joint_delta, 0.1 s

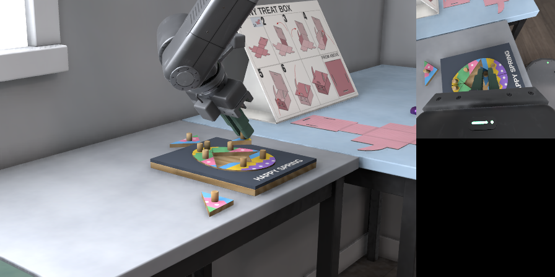R joints 1 62 80 -47 59 -43, 601 -190 858, -16 -62 -76, -97 26 0, 11. Torso joints 492. Camera 24 795 1158, 53 -80 -27, -83 -55 0

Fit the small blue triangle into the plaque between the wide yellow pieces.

R495514486515519519489
